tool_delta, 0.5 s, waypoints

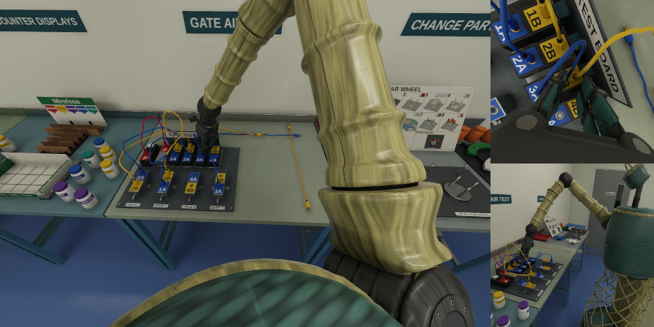R -182 592 683, -23 95 21, 68 0 73, 28. Base. Head -30 46. Camera 671, 0 72 69, 100 0 0

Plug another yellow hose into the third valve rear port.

R508501479501494498499 E501500
